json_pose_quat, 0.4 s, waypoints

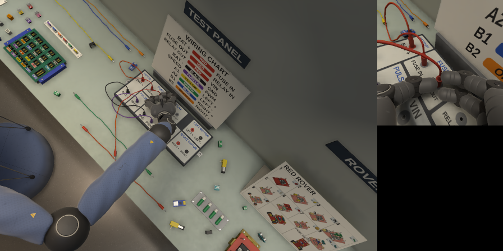R 941 -332 52, 35 70 -63, 91 -40 6, 2, tips 0 -16 159, 15 10 158, -15 7 158. Base. Camera 619 -747 1277, 28 17 -94, 83 -53 15
{"arm": {"position": [0.941, -0.332, 0.052], "rotation": [0.212, -0.748, -0.505, -0.376], "gripper": 0.002, "thumb": [0.000, -0.016, 0.159], "index": [0.015, 0.010, 0.158], "middle": [-0.015, 0.007, 0.158]}, "base": [0.000, 0.000, 0.000]}

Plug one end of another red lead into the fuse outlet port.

{"arm": {"position": [0.941, -0.331, 0.059], "rotation": [0.215, -0.746, -0.503, -0.381], "gripper": 0.000, "thumb": [0.000, -0.011, 0.156], "index": [0.015, 0.006, 0.158]}}
